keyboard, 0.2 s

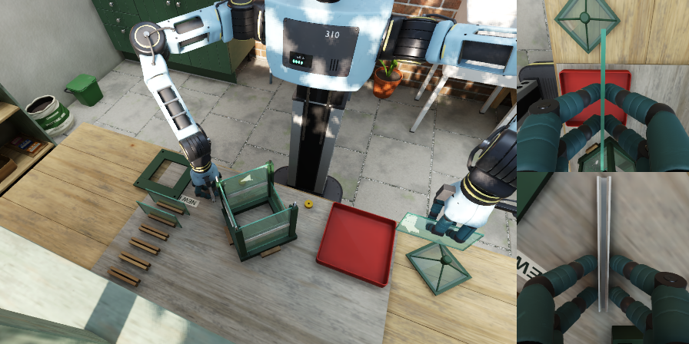R -199 781 508, 0 100 0, 93 0 38, 11, tips 19 -13 131, 19 14 131, -19 14 131, -19 -13 131. L 351 550 253, 0 100 0, -39 0 -92, 0, tips 19 6 130, 19 -6 130, -19 -6 131, -19 6 131. Camera 810, -4 80 59, 100 5 0

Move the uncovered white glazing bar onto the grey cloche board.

R> d1 r28 s1 z14 thumb 0 -5 0 index 0 3 0 middle 0 3 0 ring 0 -4 0
